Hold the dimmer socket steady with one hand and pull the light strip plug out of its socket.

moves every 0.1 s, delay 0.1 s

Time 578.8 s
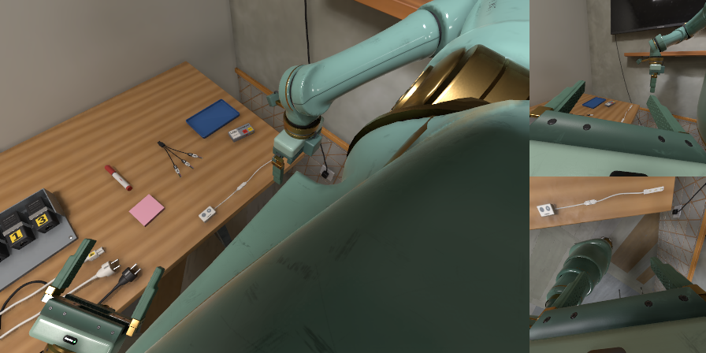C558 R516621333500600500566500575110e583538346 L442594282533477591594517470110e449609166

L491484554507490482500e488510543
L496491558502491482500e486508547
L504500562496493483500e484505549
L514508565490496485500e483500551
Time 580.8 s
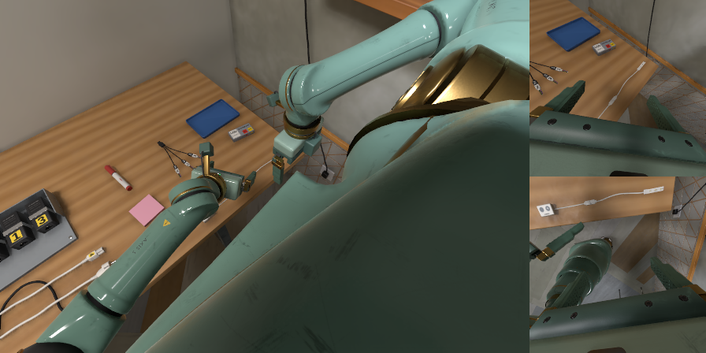C558 R516621333500600500566500575110e583539346 L479635340523564573596500470110e430593238

hold
L500500500
R500503499e500503500 L500503500e494498504
R500510499e499509501 L500510500e487498509
R500518500e498516502 L500518500e485503511
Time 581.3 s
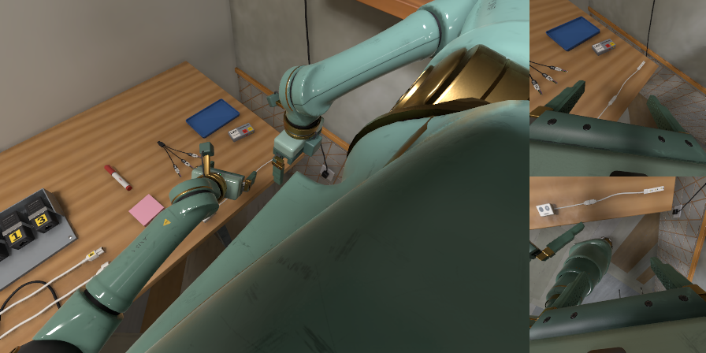C558 R516621333500600500566500575110e583539346 L479636340523564573596500470110e428590240

R500524501e498520502 L500525500e487508511
R500527501e497522502 L500527500e490510511
R500525500500500500500e497521503 L500524500e491512509
R500522500499500499500e497520503 L500520500e492513508
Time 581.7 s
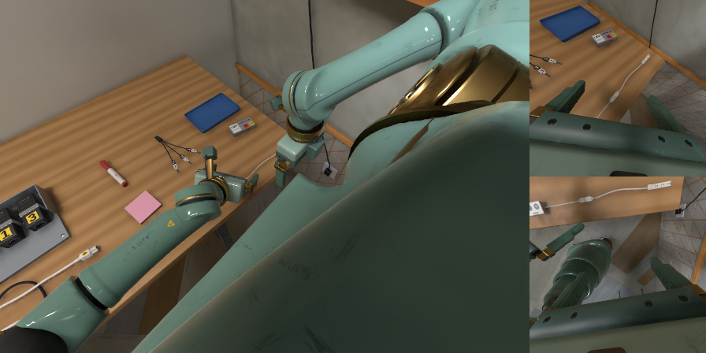C558 R518623332500600499566500575110e583537345 L480637339523564573596500471110e426585242

R500521500e496520503 L500519499e492513508
R499522500499500499500e496520503 L500519500e492511509
R500519500e496517503 L500516500e491509510
R500511500e497508503 L500508500e491503510
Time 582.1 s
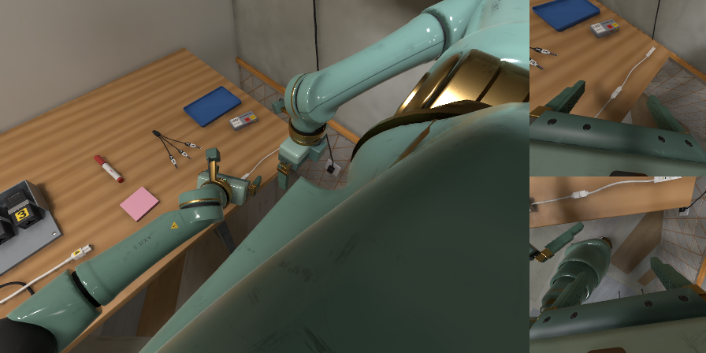C558 R520623330502600498566501575110e584537345 L482636337523564573596500470110e424581244

Le494497507
hold
hold
hold
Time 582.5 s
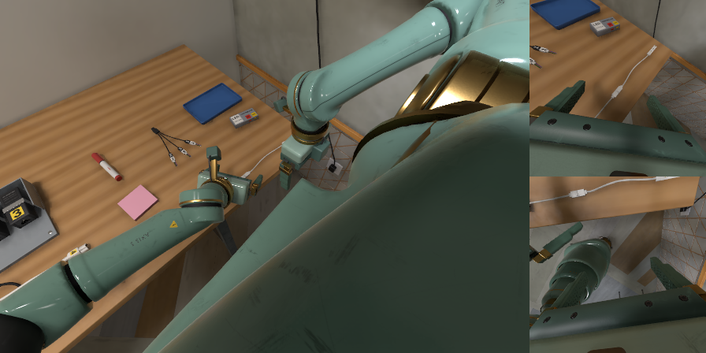C558 R520621330501600498566501575110e584536345 L483635337523565573596500470110e422579246

R500500500499500499490 L500500500500500500490
R497500501497503499500 L500499500
R493501503495506499486 L501498499501500500491
R490502505492510497500 L501497499
